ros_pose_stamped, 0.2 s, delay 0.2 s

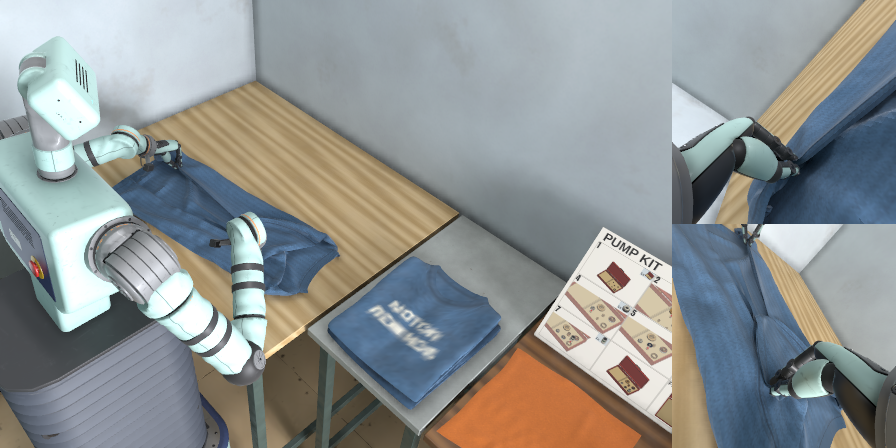R 396 -88 45, 0 0 -100, 79 61 0, 0, tips 13 36 106, 19 42 106, 6 42 107. L 454 353 37, 27 2 -96, -96 -5 -27, 0, tips 12 -31 105, 18 -41 105, 2 -39 105. Base. Camera -218 -955 1174, 52 50 -69, 72 -69 5
right_pose: {position: {x: 0.3962, y: -0.0880, z: 0.0453}, orientation: {x: 0.443, y: 0.896, z: 0.000, w: 0.002}}
right_gripper: {position: 0.0000}
right_thumb: {thumb_x: 0.0129, thumb_y: 0.0355, thumb_z: 0.1055}
right_index: {index_x: 0.0194, index_y: 0.0424, index_z: 0.1057}
right_middle: {middle_x: 0.0059, middle_y: 0.0420, middle_z: 0.1071}
left_pose: {position: {x: 0.4536, y: 0.3533, z: 0.0373}, orientation: {x: -0.718, y: 0.683, z: -0.093, w: 0.099}}
left_gripper: {position: 0.0000}
left_thumb: {thumb_x: 0.0121, thumb_y: -0.0308, thumb_z: 0.1054}
left_index: {index_x: 0.0182, index_y: -0.0413, index_z: 0.1052}
left_middle: {middle_x: 0.0021, middle_y: -0.0388, middle_z: 0.1047}
base: {forward: 0.0000, left: 0.0000, turn_left: 0.000}

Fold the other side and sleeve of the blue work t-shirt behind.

right_gripper: {position: 0.0004}
right_thumb: {thumb_x: 0.0148, thumb_y: 0.0597, thumb_z: 0.0944}
right_index: {index_x: 0.0159, index_y: 0.0282, index_z: 0.0991}
right_middle: {middle_x: 0.0043, middle_y: 0.0316, middle_z: 0.1008}
left_pose: {position: {x: 0.4409, y: 0.3512, z: 0.0395}, orientation: {x: -0.723, y: 0.665, z: -0.126, w: 0.138}}
left_thumb: {thumb_x: 0.0156, thumb_y: -0.0558, thumb_z: 0.0947}
left_index: {index_x: 0.0155, index_y: -0.0265, index_z: 0.0985}
left_middle: {middle_x: 0.0039, middle_y: -0.0327, middle_z: 0.1011}
